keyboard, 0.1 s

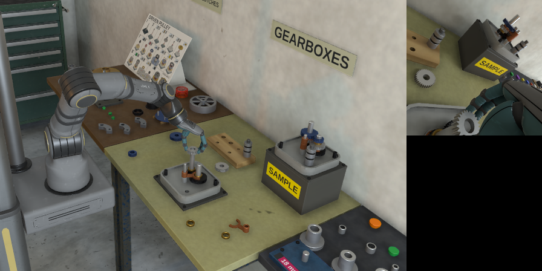R 17 813 1285, 0 100 -2, 99 0 -16, 29, tips 13 18 105, 20 59 105, 5 60 105. Base. Camera 947, 3 51 86, 100 -6 0

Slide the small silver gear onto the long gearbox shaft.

> f9 x15
